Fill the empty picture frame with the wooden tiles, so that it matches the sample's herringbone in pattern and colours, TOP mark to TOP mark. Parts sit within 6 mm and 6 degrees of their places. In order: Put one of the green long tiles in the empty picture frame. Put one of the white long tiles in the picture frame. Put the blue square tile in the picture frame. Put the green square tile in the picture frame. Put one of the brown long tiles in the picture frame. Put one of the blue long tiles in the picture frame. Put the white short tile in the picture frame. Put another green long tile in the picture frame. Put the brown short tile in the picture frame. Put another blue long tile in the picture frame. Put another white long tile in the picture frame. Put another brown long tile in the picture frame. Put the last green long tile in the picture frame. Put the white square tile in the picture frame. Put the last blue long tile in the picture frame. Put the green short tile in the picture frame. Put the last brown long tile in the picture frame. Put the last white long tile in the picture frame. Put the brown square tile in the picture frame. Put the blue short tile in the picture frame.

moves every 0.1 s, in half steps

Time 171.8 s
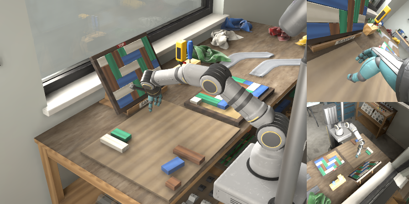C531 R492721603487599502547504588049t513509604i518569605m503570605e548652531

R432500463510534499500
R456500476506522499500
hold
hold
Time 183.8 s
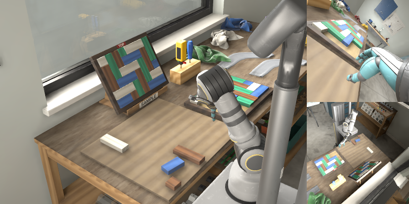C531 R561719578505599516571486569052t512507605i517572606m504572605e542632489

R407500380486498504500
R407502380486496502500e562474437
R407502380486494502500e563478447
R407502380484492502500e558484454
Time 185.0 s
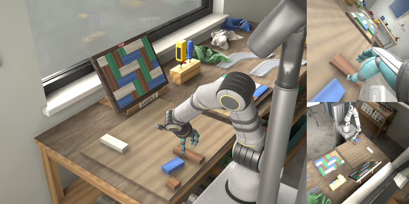C531 R527726535500600500563500578052t512507605i517572606m504572605e553627469

hold
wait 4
R501500504
hold
hold
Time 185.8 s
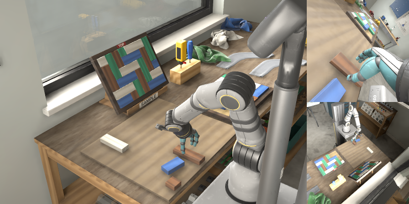C531 R527726535500600500563500578052t512507605i517572606m504572605e553627470

hold
hold
R502512500
R504524499
R504534499500498500500
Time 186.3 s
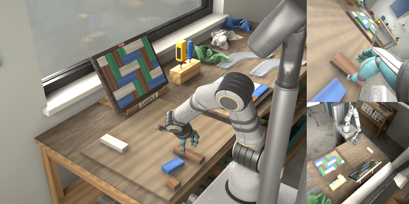C531 R527727535500600500563500578052t512507605i517572606m504572605e551628469

R502534500t500502500i500498500m500497500
R502526500t500507500i500493500m500491500
R500516500t500511500i500489500m500489500
R502508502t500510500m500495500
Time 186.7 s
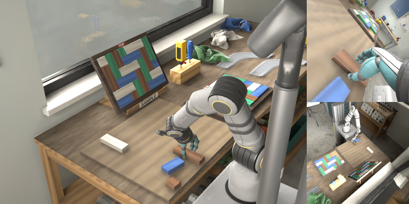C531 R528732535500600500562500578040t512512605i517565606m504564606e547630468

R500504502t500499500i500494500
Rt501503499i500497499m500498499
Rt501509499i500494499m500496499
Rt501516497i500493498m500495498
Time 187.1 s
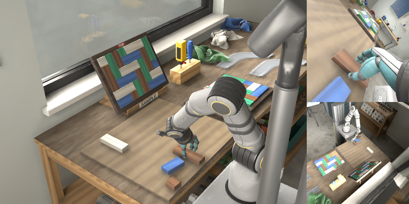C531 R528732535500600500562500579037t512514605i517563605m504563605e547630468

Rt501515498m500495499
R500496502t501515497i500491498m500494499
R500474502
R501446506500502500500e559474520
R505420522502506500500
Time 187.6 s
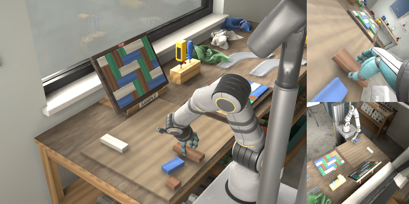C531 R528728535500600500562500578036t513514604i518563605m503563605e550628469

R510408545502512498500
R516426570504520497500e513494524
R521454590505526495500e456512514
R525480606505528493500e413528516
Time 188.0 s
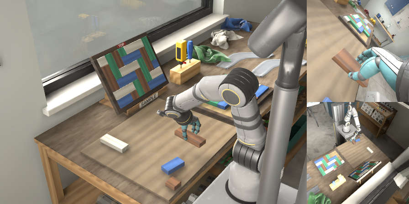C531 R530717546501600502570498571036t513514604i518563605m503563605e555626473

R531494621507528493500
R536502632505526493500
R544504641507522493500
R548504645507516493500
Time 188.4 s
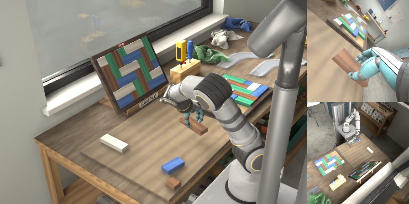C531 R536717566506600504579493561036t513514604i518563605m503563605e539633479

R552502644507510491500
R554500644507502491500
R558500641509496491500
R562500641509488493500
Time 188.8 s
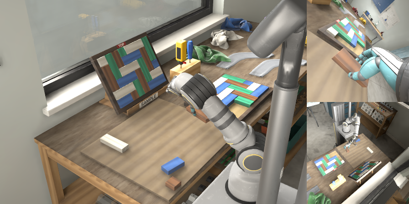C531 R544717588511599507580487559036t513514604i518563605m503563605e531641494

R566500638509482493500
R569498636509474493500
R573500633511466492500
R569506622511464494500
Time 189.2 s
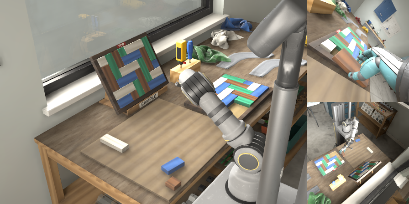C531 R555717609513598513570482569036t513514604i518563605m503563605e532646508

R556522595509470495500
R537534564506478497500
R519528534
hold
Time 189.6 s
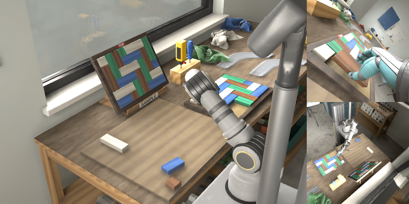C531 R561722619513598516562479576036t513514604i518563605m503563605e535650518

hold
hold
hold
R498516502500498498500
R496530503
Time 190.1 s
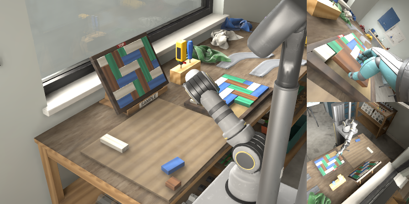C531 R561723619513598517561478576036t513514604i518563605m503563605e535651518

R494538503
R493536505
R495528505
R495522505t500511499i500493499m500495499
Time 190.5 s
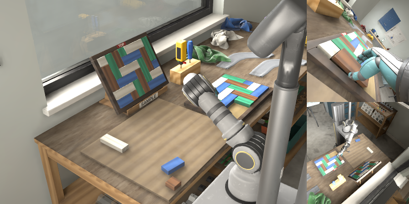C531 R560728620514598517561478576036t513514604i518563605m503563605e533655520

Rt500504500i500498500m500498500
R498506502t500499500i500501500m500501500
R500500502t500499500i500501500m500502500
R501498504t500498500i500502500m500502500
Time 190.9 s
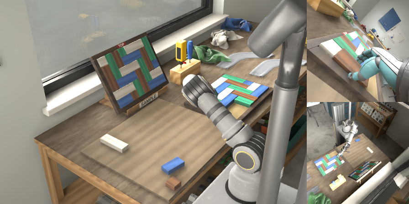C531 R560730620514598517561478576039t512513604i518564605m503564606e533656520

Rt500497500i500502500m500502500
Rt501494500i500506500m500506500
R500498502500500498500
hold
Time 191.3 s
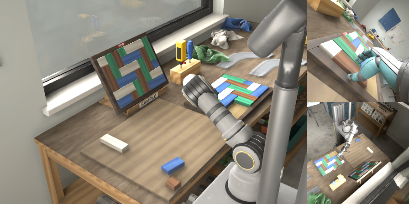C531 R560729621514598517561478576048t513509604i518569605m503569606e533656521

Rt500497500
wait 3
R502500498
hold
Rt500500499
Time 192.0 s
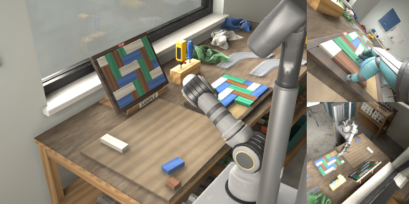C531 R560729621515598517560478576052t513506605i518570605m503571606e533656520

Rt499500500
hold
R500500500t500501500
Rt500502500
hold
R498486500
R498460500
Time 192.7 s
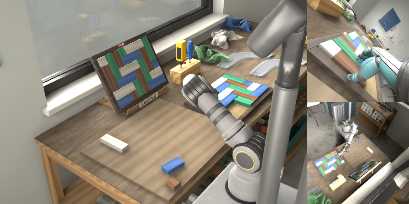C531 R560729621515598517561478576050t513508604i518570605m503571606e533655520

R478442489500502502500t500499500i500501500m500501500
R445440467499506504500
R410454446497510506500
R383472431497512508500
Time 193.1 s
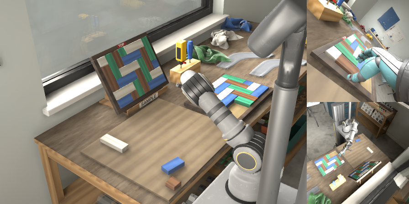C531 R551720616513598516563480575051t513507604i518571605m503572606e533651515

R372488423497512508500
R366496420497512508500
R366498420497510508500
R366500420497508508500
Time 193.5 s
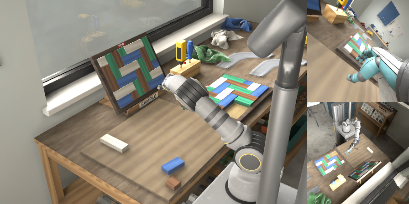C531 R530719603509599514569483571052t513507604i518571605m503572606e527650505

R366500420497506510500
R366500420497506510500
R366500422497504510500
R366500422495502509500
